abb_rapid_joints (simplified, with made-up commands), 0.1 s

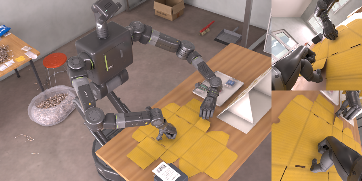R joints 72 26 -85 80 80 -62 -23, 500 -62 -8, -6 -26 -96, 25 93 -26, 11, tips 16 16 107, 20 42 63, 6 43 74, -10 40 66, -21 39 60. L joints 60 37 -67 58 137 -51 -88, 591 149 28, 16 -46 -87, -27 83 -49, 13, tips 15 -15 107, 21 -42 63, 6 -43 75, -10 -40 66, -22 -39 60. Torso joints 266. Base. Camera 1309 -858 1381, -59 46 -66, 69 71 -11
T_ROB_R: MoveAbsJ [72.3,25.7,-85.1,79.9,79.7,-61.8,-23.1], v10, fine, tool0;
T_ROB_R: g_MoveTo 11.2;
T_ROB_R: Set_thumb [16.5,16.2,106.7];
T_ROB_R: Set_index [20.4,41.9,63.3];
T_ROB_R: Set_middle [6.0,42.9,73.6];
T_ROB_R: Set_ring [-9.9,40.3,66.0];
T_ROB_R: Set_little [-21.3,38.9,59.8];
T_ROB_L: MoveAbsJ [60.4,36.7,-67.4,57.9,136.6,-51.3,-87.6], v10, fine, tool0;
T_ROB_L: g_MoveTo 12.8;
T_ROB_L: Set_thumb [14.9,-15.0,107.3];
T_ROB_L: Set_index [20.9,-42.2,63.3];
T_ROB_L: Set_middle [6.4,-43.2,74.6];
T_ROB_L: Set_ring [-9.9,-40.3,65.8];
T_ROB_L: Set_little [-21.6,-39.3,59.6];
Set_torso [265.6];
Set_base [0.0,0.0,0.0];

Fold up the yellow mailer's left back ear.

T_ROB_R: MoveAbsJ [71.2,25.6,-85.4,79.1,80.0,-60.9,-24.2], v80, fine, tool0;
T_ROB_R: g_MoveTo 10.5;
T_ROB_R: Set_thumb [16.7,17.2,106.3];
T_ROB_R: Set_index [21.1,41.9,63.7];
T_ROB_R: Set_middle [5.8,43.5,73.8];
T_ROB_R: Set_ring [-10.2,40.0,66.7];
T_ROB_R: Set_little [-20.7,38.8,59.2];
T_ROB_L: MoveAbsJ [60.3,36.8,-66.3,59.7,137.6,-50.8,-86.9], v100, fine, tool0;
T_ROB_L: g_MoveTo 10.1;
T_ROB_L: Set_thumb [16.3,-17.2,106.6];
T_ROB_L: Set_index [21.0,-41.5,63.9];
T_ROB_L: Set_ring [-10.5,-40.4,65.9];
T_ROB_L: Set_little [-20.5,-39.3,59.3];
